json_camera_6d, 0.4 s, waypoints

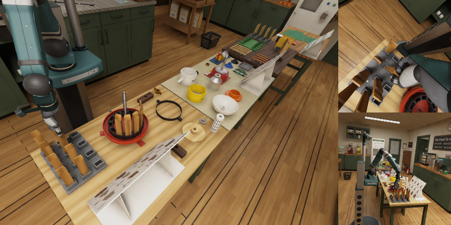R -446 94 706, 33 88 33, -67 -3 75, 0, tips 18 53 117, 23 62 91, 5 63 94. Base. Camera 1585, 13 -69 -71
{"arm": {"position": [-0.446, 0.094, 0.706], "rotation": [-0.668, 0.469, -0.579, -0.666, -0.028, 0.746], "gripper": 0.000, "thumb": [0.018, 0.053, 0.117], "index": [0.023, 0.062, 0.091], "middle": [0.005, 0.063, 0.094]}, "base": [0.000, 0.000, 0.000]}

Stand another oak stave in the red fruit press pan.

{"arm": {"position": [-0.424, -0.017, 0.590], "rotation": [-0.667, 0.470, -0.578, -0.666, -0.029, 0.746], "gripper": 0.000, "thumb": [0.019, 0.057, 0.116], "index": [0.023, 0.062, 0.092], "middle": [0.005, 0.063, 0.094]}, "base": [0.000, 0.000, 0.000]}
